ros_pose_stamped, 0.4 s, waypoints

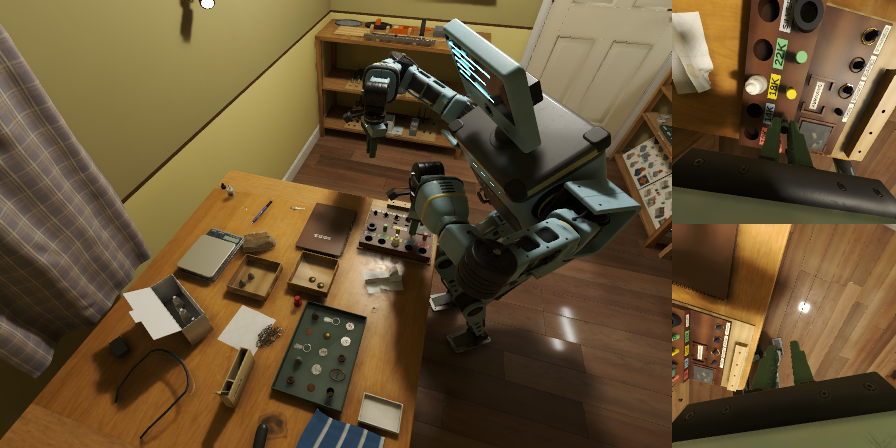R 443 -266 162, 0 -1 -100, 1 -100 1, 19. L 399 33 71, 3 1 -100, -53 -85 -2, 11. Base. Camera 806 665 843, -17 -67 -72, -97 25 0
right_pose: {position: {x: 0.4426, y: -0.2660, z: 0.1621}, orientation: {x: 1.000, y: 0.005, z: 0.001, w: 0.003}}
right_gripper: {position: 0.0189}
left_pose: {position: {x: 0.3993, y: 0.0327, z: 0.0714}, orientation: {x: -0.961, y: 0.277, z: -0.011, w: 0.008}}
left_gripper: {position: 0.0107}
base: {forward: 0.0000, left: 0.0000, turn_left: 0.000}

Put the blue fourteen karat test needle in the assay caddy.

right_pose: {position: {x: 0.4423, y: -0.2657, z: 0.1624}, orientation: {x: 1.000, y: 0.005, z: 0.001, w: 0.003}}
left_pose: {position: {x: 0.3993, y: 0.0327, z: 0.0616}, orientation: {x: -0.961, y: 0.278, z: -0.010, w: 0.008}}
left_gripper: {position: 0.0079}
base: {forward: 0.0001, left: 0.0001, turn_left: 0.000}
